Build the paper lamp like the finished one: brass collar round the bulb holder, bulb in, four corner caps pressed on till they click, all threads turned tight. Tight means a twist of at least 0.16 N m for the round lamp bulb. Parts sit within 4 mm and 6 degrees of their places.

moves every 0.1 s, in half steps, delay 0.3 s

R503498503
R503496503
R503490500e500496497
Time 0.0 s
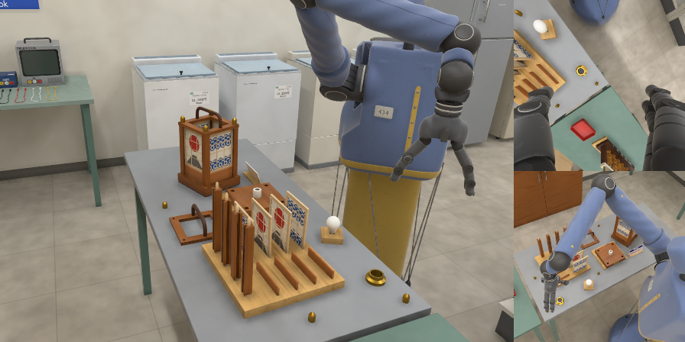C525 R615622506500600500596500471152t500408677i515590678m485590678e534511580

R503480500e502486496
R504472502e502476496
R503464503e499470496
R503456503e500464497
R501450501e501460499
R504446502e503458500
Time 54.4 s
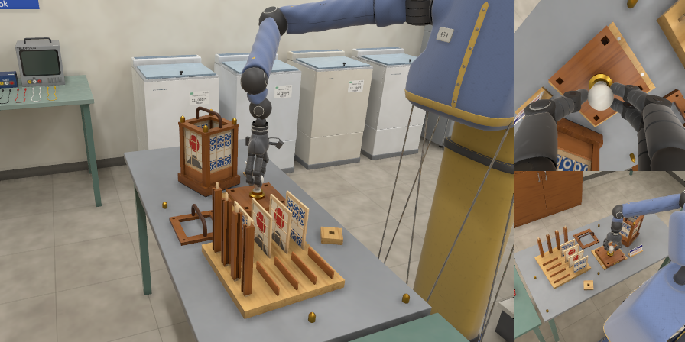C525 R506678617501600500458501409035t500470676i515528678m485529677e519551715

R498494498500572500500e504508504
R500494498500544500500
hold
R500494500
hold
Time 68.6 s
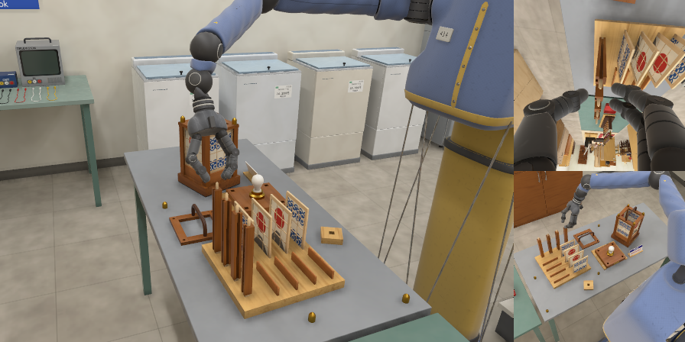C525 R474635532522587455590500544038t500469677i515529678m485529678e506522664

R504518500
R504538502
R504550502500502500500
R502544500
R502538500
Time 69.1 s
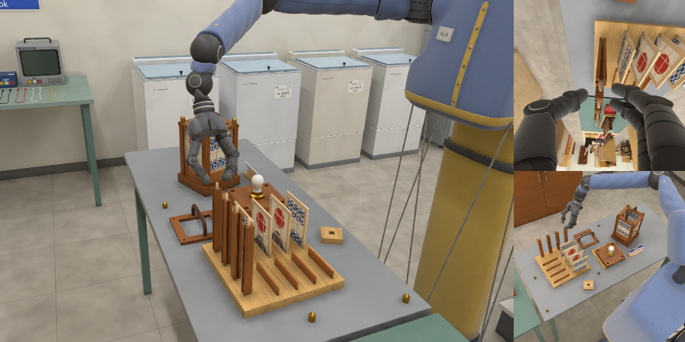C525 R474638532521587456590500544038t500469677i515529678m485529678e506523664

R502530498
R504516498
hold
hold
Rt500504500i500496500m500496500
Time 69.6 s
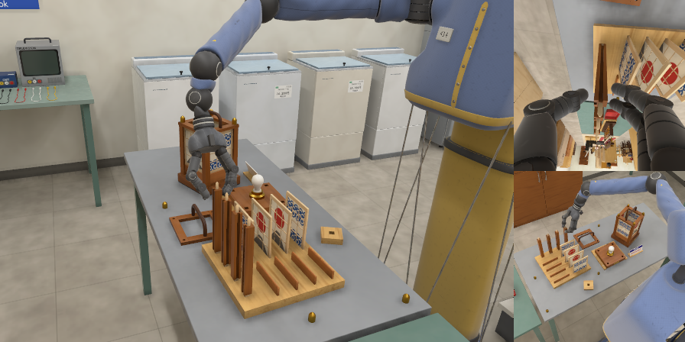C525 R474648532521587455590500543038t500469677i515529678m485529678e506530662

Rt500505500m500495500
Rt500505500i500496500m500495500
Rt500505500i500496500m500495500
Rt500505500i500496500m500495500
Rt500505500i500496500m500495500
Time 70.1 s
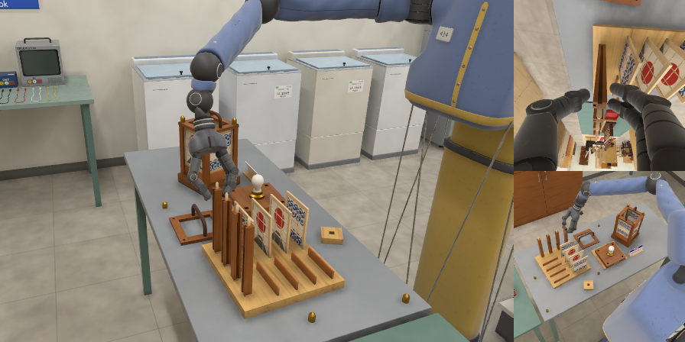C525 R474649532521587455590500543030t500473677i515526678m485526678e506531662

Rt500505500i500496500m500495500
Rt500505500i500496500m500499500
Rt500499500i500496500
Rt500505498i500497499m500495498
Rt500511495i500493497m500489496
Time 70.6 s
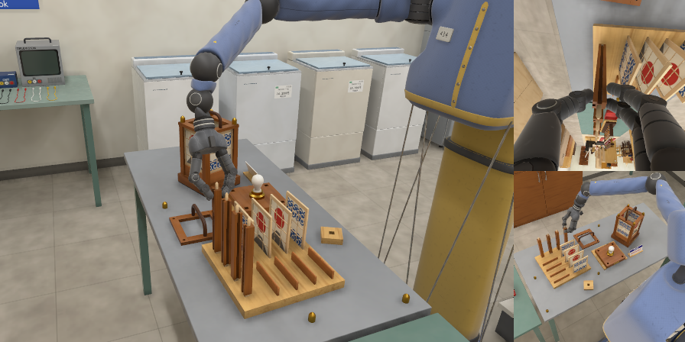C525 R474649532521587455590500543019t500479677i515521678m485520679e506531662

Rt500517493i500490496m500487495
Ri500490496m500488496
hold
hold
hold
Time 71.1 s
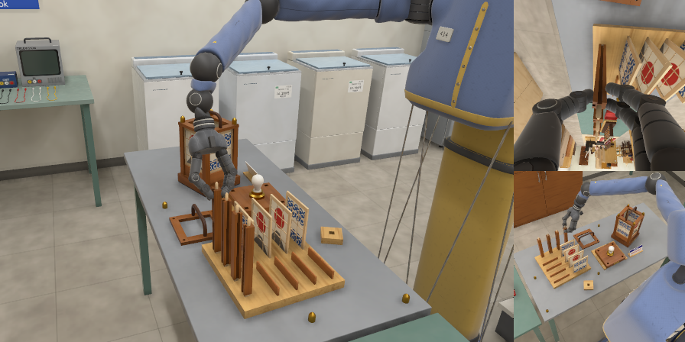C525 R474649532521587455590500543016t500481676i515520677m485519678e506531662

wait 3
R504480500
R504462500
R504442500
R502428502
R504414522
R505418548
R505446582
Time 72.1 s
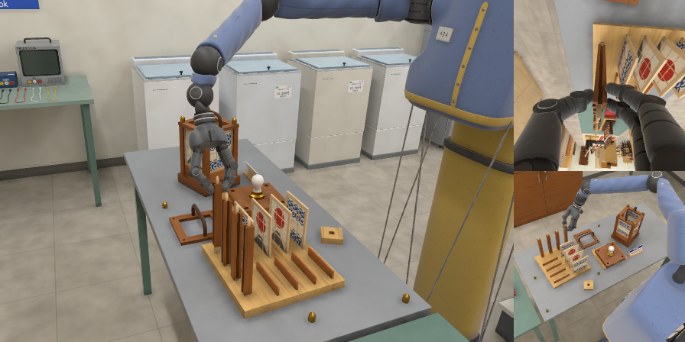C525 R475643532521587455590500543016t500481676i515520677m485519678e506528664

R506482610e508486596
R506502624500502498500e514496606
R508506624
R516504624
R528504618
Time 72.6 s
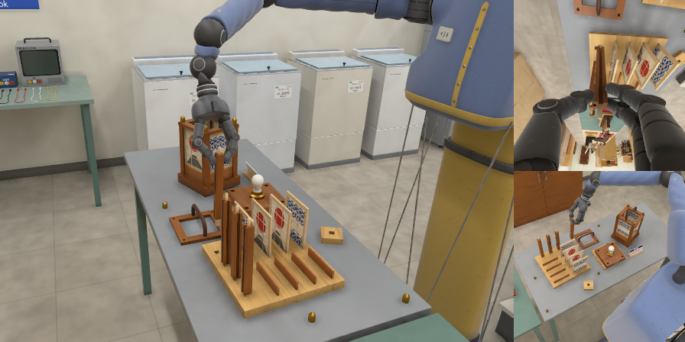C525 R475628548520587455590501543015t500481676i515520677m485519678e507519682

R548502611500500500500t500513495i500491497m500487495
R568504603500502500500e542500605
R589504588
R605504570502500498500
R613504556502500498500
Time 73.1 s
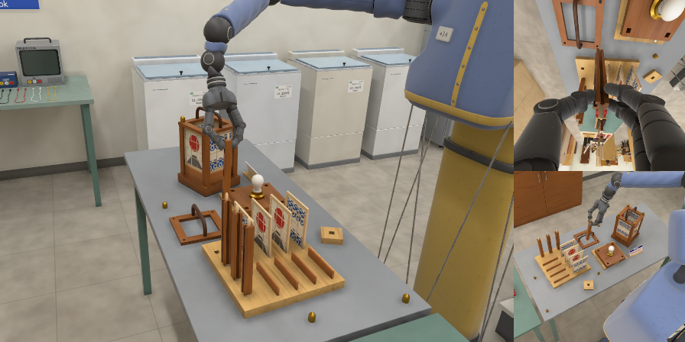C525 R480629581520587454591501542013t500483675i515518677m485519678e515519712

R615504548e539512573
R615504544500502498500
R611504542
R593510536e535512549
R570514527e525506532
